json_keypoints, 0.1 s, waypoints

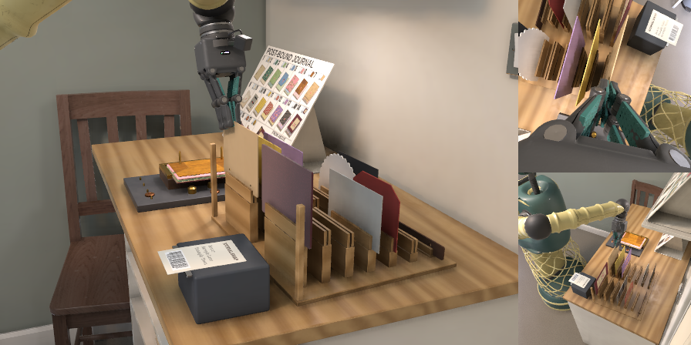R 641 73 211, 8 -33 -94, -97 -24 0, 1. Base. Camera 505 -993 463, 17 93 -31, 98 -18 0
{"arm": {"points": [631.6, 112.5, 323.6, 651.1, 75.2, 210.8, 630.9, 70.2, 210.8]}, "base": [0.0, 0.0, 0.000]}

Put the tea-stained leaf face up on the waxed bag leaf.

{"arm": {"points": [628.7, 117.8, 390.5, 648.6, 81.3, 277.5, 629.2, 76.3, 277.4]}, "base": [0.1, 0.0, 0.000]}
